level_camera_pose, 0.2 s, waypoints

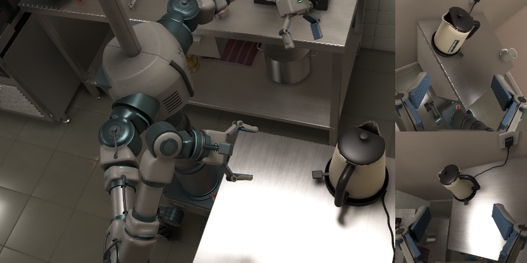R -81 948 499, 79 61 9, -21 40 -89, 96. L 74 1007 847, 18 64 -75, -74 -41 -53, 96. Camera 1355, -19 84 51, 98 22 0
R480737375579561509479540411096 L518752462518564425426459447096

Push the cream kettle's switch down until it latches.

L515758455522567429424466445077
